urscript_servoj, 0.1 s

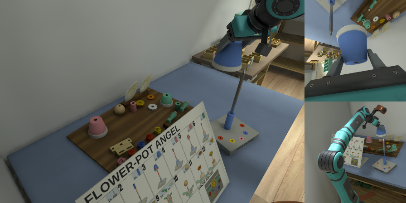R joints -13 -19 105 -30 64 49, 575 15 373, 58 -33 -74, 50 87 1, 68. Base. Camera 309 607 586, 59 -56 -58, -68 -73 1
servoj([-0.2279, -0.3320, 1.8329, -0.5299, 1.1121, 0.8589])
rq_move(97)
set_base([0.000, 0.000, 0.0000])

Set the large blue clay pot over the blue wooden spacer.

servoj([-0.2214, -0.3390, 1.8379, -0.5263, 1.1104, 0.8519])
rq_move(116)
set_base([0.000, 0.000, -0.0001])
